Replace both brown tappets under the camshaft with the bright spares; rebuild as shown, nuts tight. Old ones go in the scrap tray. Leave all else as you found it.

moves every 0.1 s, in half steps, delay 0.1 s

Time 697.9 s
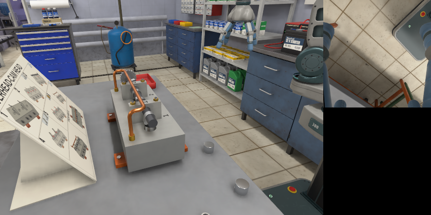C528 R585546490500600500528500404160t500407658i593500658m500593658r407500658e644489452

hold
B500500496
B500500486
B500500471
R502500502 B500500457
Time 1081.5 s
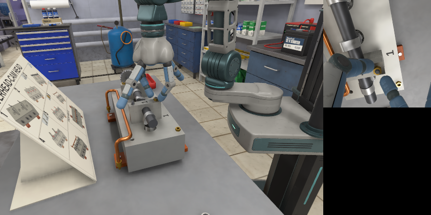C528 R494559383500600500583499444020t500481658i624500639m500520658r376500638e547489431

R500502500500378502500
R500500502500406500500t500505500m500494500
R500500502500454500500t500505500m500494500
Rt500505500m500494500
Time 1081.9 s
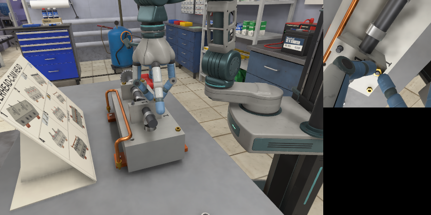C528 R494560383500600500599500516009t500486658i624500639m500514658r376500638e546490432

Rt500506500m500499500
Rt500505497i499500501m500490495r502500502
R500502500500508500500t500507496m500488494r504500503
R502504500500550500500i498500502m500487494r504500504
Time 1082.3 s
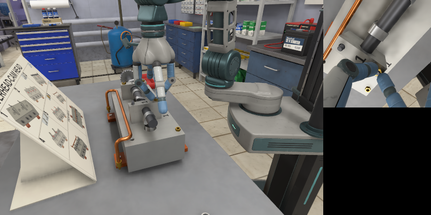C528 R494559383500600500599500517002t500490657i623500639m500512658r377500639e546489432

R500508500500596500500i498500502m500492496r504500503
R498508498500618500500t500504499m500493497r503500503
R498508500500624498500t500504498i498500502m500492496r503500502
R498508500500624498500t500505497m500491495r503500502e498502498
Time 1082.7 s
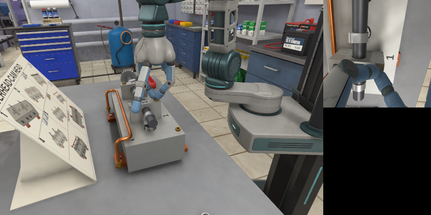C528 R494559383499600500588500452000t500493656i621500641m500507656r381500643e547489432

R500510500500624498500t500506497m500489494
R498508500500624498500i499500501m500488494r502500502
R498508500500624498500t500507496i499500501m500487493r502500502
R500508500500624498500t500508496m500486492
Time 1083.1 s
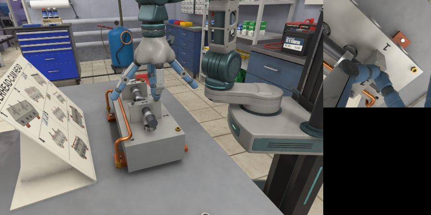C528 R494559383500600499517499402000t500493656i620500642m500506656r384500645e548489431

R500510500500624498500t500509495i499500501m500485491
R500510500502622498500m500484490
R500510500502622498500t500510494i499500501m500483489
R500510500500624498500t500511493i499500501m500482488r501500501
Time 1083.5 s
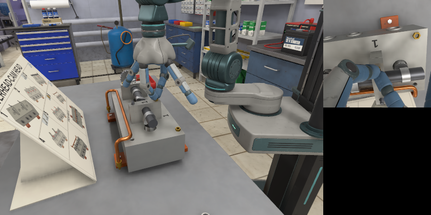C528 R494559383500600500434500425000t500493656i619500643m500506656r385500646e549489430

R500510500500624500500t500512493m500481487
R500508500500624498500i499500501m500480486
R500508500500624498500t500513492m500479486r498500499
R500508500500624498500t500514492i498500501m500478485e505498490
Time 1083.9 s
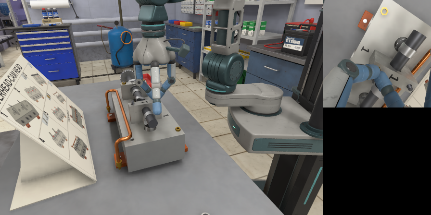C528 R494559383500600500400500505000t500493656i618500644m500506656r386500647e551489427

R500508500500624500500t500515491m500477484e505498490
R500508500500622500500t500516490i498500501m500476483e509500487
R500508498500622500500i494500504m500475482
R500508498500624498500t500517489i493500505m500474481
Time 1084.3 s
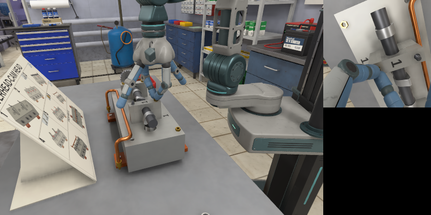C528 R494559383500600500441500581000t500493656i615500645m500506656r384500645e553488425

R500508498500624498500r501500500
R500506498500624500500t500510493i501500499m500482487r498500499
R500502498500608500500t500498498i509500493m500499496r494500495
R500500500500526500500t500488502i513500490m500511501r492500493
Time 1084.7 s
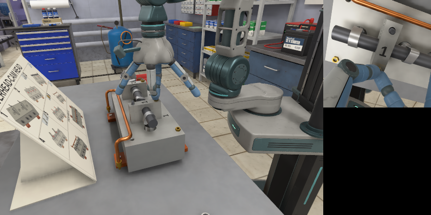C528 R494559383500600500525500597000t500493655i611500648m500507656r384500645e555489420

R500498500500436500500t500487503m500513502
R498498500500390500500t500489503i506500495m500514503r496500496
R500498500500382500500t500496501i504500497m500507501r498500498
R500500500500380500500m500502500
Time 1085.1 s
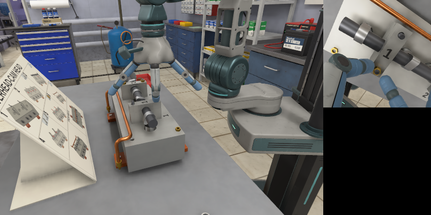C528 R494559383500600500493500600018t500481657i622500640m500518657r377500639e555489421

R500500500500380500500t500501500m500499500
R500500500500382500500
R500500500500382500500
R500500502500382500500
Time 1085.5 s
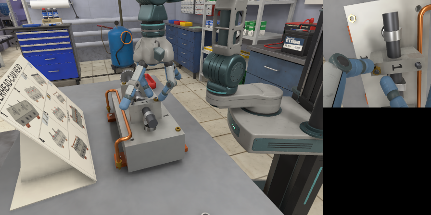C528 R494559383500600500419500558021t500480658i624500638m500520658r376500638e553489424

R500500500500380500500
R500500500500380500500
R500500500500382500500
R500500500500382500500
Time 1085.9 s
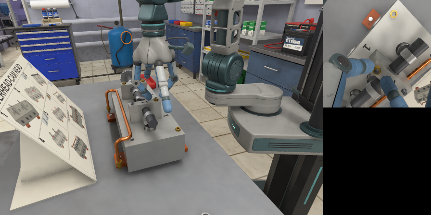C528 R494559383500600500407500464020t500481658i624500638m500520658r376500638e551489427

R500500500500382500500
R500500500500382500500
R500502500500382500500
R500502500500382500500
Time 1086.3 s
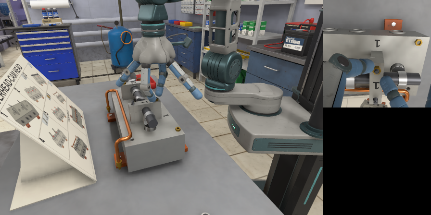C528 R494559383500600500468500405020t500481658i624500638m500520658r376500638e549489430

R500502500500390500500
R500504500500430500500
R500508500500474500500
R500508502
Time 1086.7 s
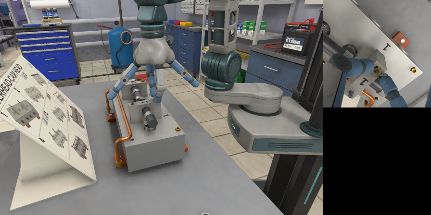C528 R494560383500600500531500405020t500481658i624500638m500520658r376500638e548489431

hold
R500500500
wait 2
Rt500505500m500495500
hold
